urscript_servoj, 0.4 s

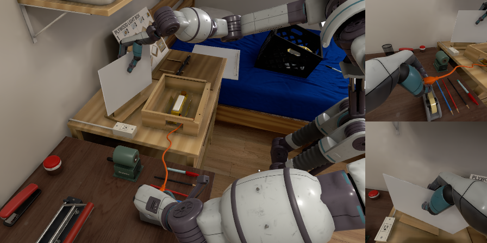R joints 87 7 -61 83 25 -78 79, 858 207 226, 14 36 -92, 98 -18 8, 0, tips 21 47 153, 32 66 154, 8 64 154. L joints 66 97 -76 87 165 -34 -50, 543 664 91, 7 -53 -84, -100 -4 -6, 10, tips 22 -35 153, 24 -75 155, 9 -56 78. Torso joints 477. Base. Camera 379 1038 764, 20 -72 -66, -95 -30 4
servoj([1.5220, 0.1219, -1.0698, 1.4521, 0.4349, -1.3559, 1.3786]) # right
rq_move(255) # right
set_thumb([0.021, 0.047, 0.153]) # right
set_index([0.032, 0.066, 0.154]) # right
set_middle([0.008, 0.064, 0.154]) # right
servoj([1.1440, 1.6852, -1.3342, 1.5269, 2.8789, -0.5938, -0.8650]) # left
rq_move(234) # left
set_thumb([0.022, -0.035, 0.153]) # left
set_index([0.024, -0.075, 0.155]) # left
set_middle([0.009, -0.056, 0.078]) # left
set_torso([0.477])
set_base([0.000, 0.000, 0.0000])

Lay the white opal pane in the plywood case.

servoj([1.4904, 0.1573, -1.1136, 1.5908, 0.3239, -1.3931, 1.4451]) # right
set_thumb([0.025, 0.078, 0.139]) # right
set_index([0.030, 0.053, 0.148]) # right
set_middle([0.007, 0.047, 0.145]) # right
servoj([1.1436, 1.6837, -1.3343, 1.5247, 2.8786, -0.5958, -0.8655]) # left
rq_move(255) # left
set_thumb([0.025, -0.058, 0.146]) # left
set_index([0.028, -0.053, 0.147]) # left
set_middle([0.009, -0.055, 0.079]) # left
set_base([0.000, 0.000, -0.0003])
